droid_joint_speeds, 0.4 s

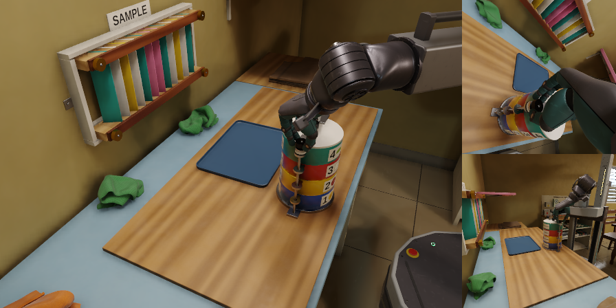R joints -26 92 240 -39 -95 69, 738 213 226, -19 -15 -97, 64 -77 -1, 20, tips 15 30 121, 23 64 123, 6 67 122, -8 29 70, -17 31 59. Torso joints 694. Base. Camera 817 840 640, 8 -81 -58, -100 -9 -2

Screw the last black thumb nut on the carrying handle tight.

[0.16, 0.01, -0.215, 0.60, 1.29, -1.99, 0.71, 0.001, -0.007, 0.000, 0.000, 0.008, 0.000, 0.000, 0.007, 0.001, 0.000, 0.002, 0.004, 0.000, 0.000, 0.005, 0.000, 0.000, 0.000, 0.000]
